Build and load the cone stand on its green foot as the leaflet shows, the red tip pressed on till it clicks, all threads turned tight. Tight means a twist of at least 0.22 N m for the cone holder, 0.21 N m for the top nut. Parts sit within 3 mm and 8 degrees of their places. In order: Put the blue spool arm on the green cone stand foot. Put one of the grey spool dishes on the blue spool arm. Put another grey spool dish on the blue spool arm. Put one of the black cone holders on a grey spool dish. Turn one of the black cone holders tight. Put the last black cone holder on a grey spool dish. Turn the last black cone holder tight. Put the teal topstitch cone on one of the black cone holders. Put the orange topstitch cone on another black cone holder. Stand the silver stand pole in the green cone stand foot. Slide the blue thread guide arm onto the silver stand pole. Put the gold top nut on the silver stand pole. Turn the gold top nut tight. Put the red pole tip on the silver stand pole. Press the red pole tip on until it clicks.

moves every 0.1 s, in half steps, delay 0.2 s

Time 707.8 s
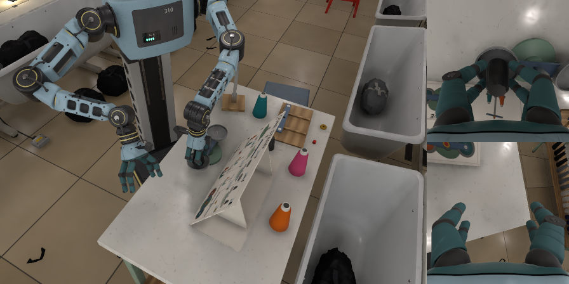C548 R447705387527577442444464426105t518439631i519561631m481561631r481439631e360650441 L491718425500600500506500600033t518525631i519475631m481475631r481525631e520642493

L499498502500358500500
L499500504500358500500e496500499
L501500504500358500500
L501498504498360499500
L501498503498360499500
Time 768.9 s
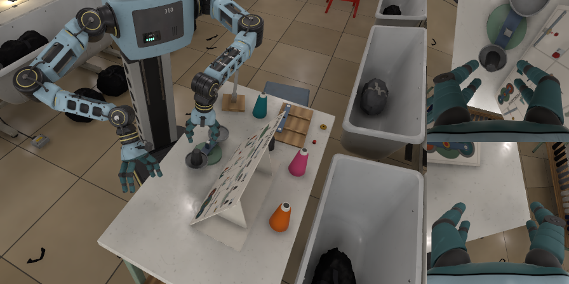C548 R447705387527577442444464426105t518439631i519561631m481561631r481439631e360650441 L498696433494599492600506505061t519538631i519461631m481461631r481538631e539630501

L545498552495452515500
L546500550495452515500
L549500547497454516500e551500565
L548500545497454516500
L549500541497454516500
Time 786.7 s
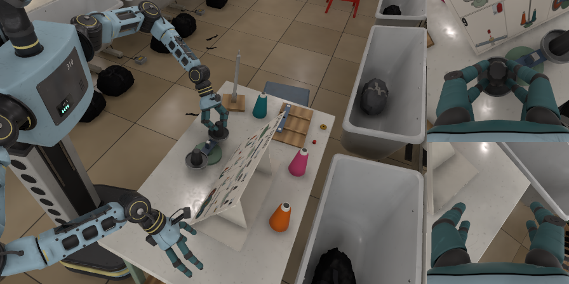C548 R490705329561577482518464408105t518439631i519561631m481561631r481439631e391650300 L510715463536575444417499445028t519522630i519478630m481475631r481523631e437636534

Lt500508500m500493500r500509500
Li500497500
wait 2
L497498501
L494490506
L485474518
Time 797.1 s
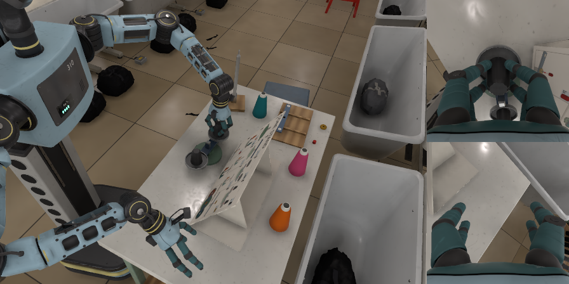C548 R490705329561577482518464408105t518439631i519561631m481561631r481439631e391650300 L511718462500600500580500440022t519519631i519481631m481481631r481520631e458634510

Lt500503500i500497500m500497500r500503500
Lt500505500i500495500m500495500r500505500
Lt499508500i500491500m500492500r500507500
Lt499506500i500493500r500505500
Lt500503500i500496500m500496500
L500498500500498500500
L500498500500486500500
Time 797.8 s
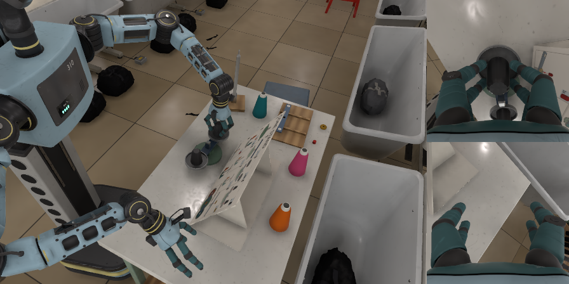C548 R490705329561577482518464408105t518439631i519561631m481561631r481439631e391650300 L511718462500600500580500440038t519527631i519473631m481473631r481527631e458634510

L500498500500468500500e502496494
L497500501500432500500
L497500501500396500500
L497500501500372500500e501498498
L497498501500362500500
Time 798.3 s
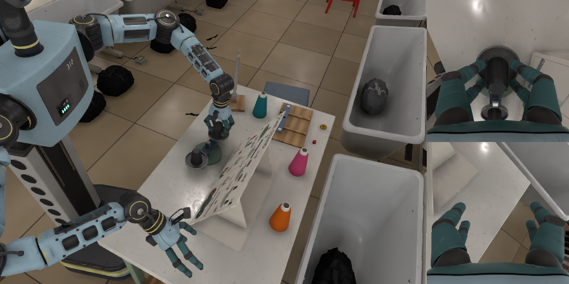C548 R490705329561577482518464408105t518439631i519561631m481561631r481439631e391650300 L511718462500600500598500478038t519527631i519473631m481473631r481527631e459633509

L500498500500360500500
L498498499500358500500e501498496
L498498499500358500500
L497498501500358500500
L497500501500360500500e501502498
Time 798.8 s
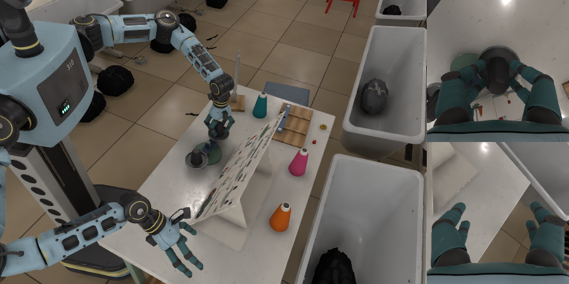C548 R490705329561577482518464408105t518439631i519561631m481561631r481439631e391650300 L511718462500600500577500564038t519527631i519473631m481473631r481527631e459633509

L497500501500360500500
L497500501500360500500e501498498
L498498499500358500500
L497498501500358500500
L499498502500358500500e501496496
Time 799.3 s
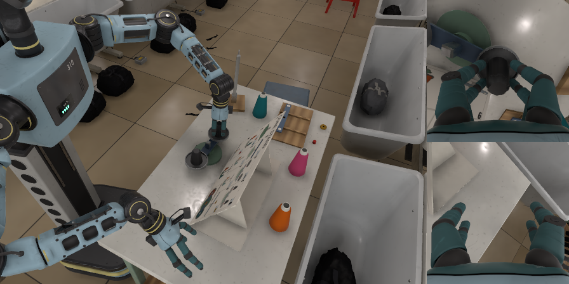C548 R490705329561577482518464408105t518439631i519561631m481561631r481439631e391650300 L511718462500600500486500599038t519527631i519473631m481473631r481527631e459633509

L499498502500360500500
L500498500498360499500
L498500499501360498500
L497500501501358498500e501498498
L497500501500358500500
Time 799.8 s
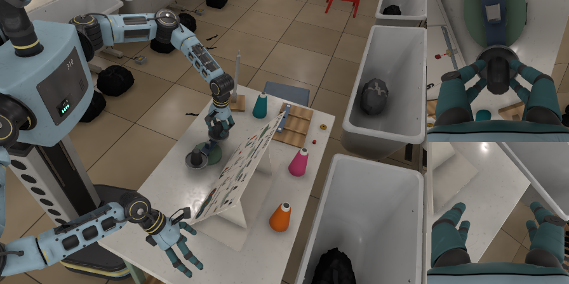C548 R490705329561577482518464408105t518439631i519561631m481561631r481439631e391650300 L512718462500600500408500539038t519527631i519473631m481473631r481527631e459633509

L497498501498358499500
L497498501498358499500
L497498501500358500500e504498495
L497498501500360500500
L498498499500360500500
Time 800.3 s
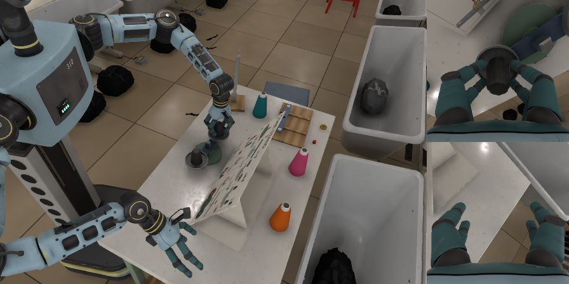C548 R490705329561577482518464408105t518439631i519561631m481561631r481439631e391650300 L511718462500600500425500433038t519527631i519473631m481473631r481527631e458633509

L498498499501360498500
L497498501500358500500e504500495
L497500501500358500500
L497500501500366500500
L498498499500404500500
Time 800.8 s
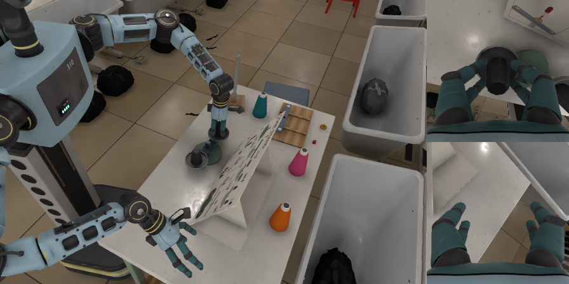C548 R490705329561577482518464408105t518439631i519561631m481561631r481439631e391650300 L511718462500600500518500402038t519527631i519473631m481473631r481527631e459632509

hold
hold
hold
L499500502
hold
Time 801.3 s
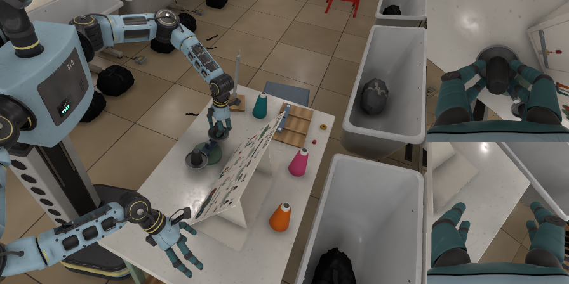C548 R490705329561577482518464408105t518439631i519561631m481561631r481439631e391650300 L511718462500600500548500412038t519527631i519473631m481473631r481527631e459633509

hold
Lt500496500i500506500m500505500r500495500
hold
Lt500496500i500506500m500505500r500495500
Lt500496500i500506500m500505500r500495500
Lt500496500i500506500m500505500r500495500
Lt500496500i500506500m500505500r500495500
Lt500496500i500500499m500499500r500501500
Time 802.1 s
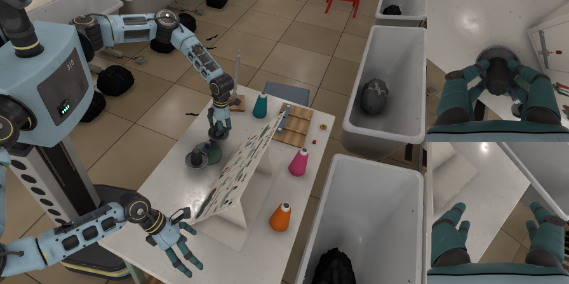C548 R490705329561577482518464408105t518439631i519561631m481561631r481439631e391650300 L511718462500600500548500412024t519521631i519481632m481479631r481520631e459633509

Lt500496500i500500499m500499500r500501500
Lt500498499i500508497m500507498r500493498
Lt500495498i500515496m500514496r500488496
L497498501500522500500i500515495m500515495r500487496
L498498499500564500500t499495498i500513496m500512496e501498496
L498498499500602500500
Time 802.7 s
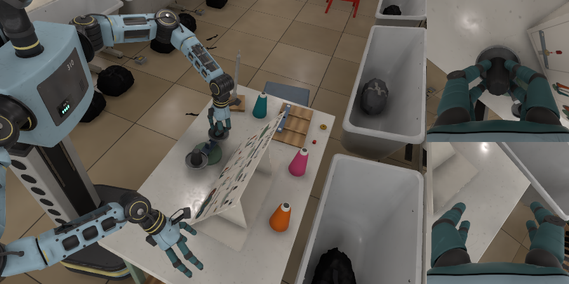C548 R490705329561577482518464408105t518439631i519561631m481561631r481439631e391650300 L511718462500600500547500412018t519518630i519483631m481482631r481519631e459633509

L498498499501626498500t499494498i500513496m500511496r500487496e501498498
L498498499501632498500t500493498i500515495m500513495r500485495
L498498499500634500500t500492497i500516493m500515494r500484494e501498496
L498498499500634500500i500517493r500483494
L498498499500636500500
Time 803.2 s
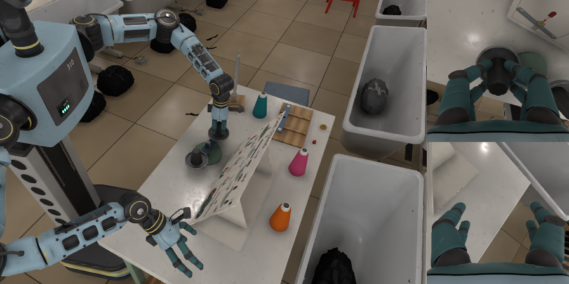C548 R490705329561577482518464408105t518439631i519561631m481561631r481439631e391650300 L512718462500600500474501403018t519517630i519484631m481483631r481519631e459633509

L497498501500636500500e501498498
L497498501500636500500
L497498501500634500500
L497498501500634500500
L497498501500634500500e504502495
